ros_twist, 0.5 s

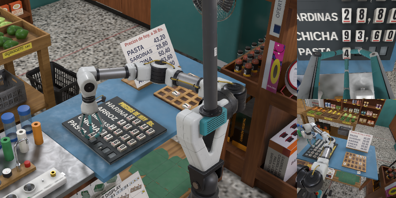R 547 205 46, 0 0 -100, -86 50 0, 28, tips 0 -20 199, 19 10 200, -17 10 199. Base. Camera -830 1106 1383, 60 -56 -57, -67 -74 1

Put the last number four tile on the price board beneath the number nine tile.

twist: {linear: {x: 0.000, y: 0.001, z: -0.024}, angular: {x: 0.00, y: 0.00, z: -0.01}}
gripper: {position: 0.014}
thumb: {thumb_x: 0.000, thumb_y: 0.000, thumb_z: 0.000}
index: {index_x: 0.000, index_y: 0.000, index_z: 0.000}
middle: {middle_x: 0.000, middle_y: 0.000, middle_z: 0.000}
cmd_vel: {linear: {x: 0.000, y: 0.000}, angular: {z: 0.000}}
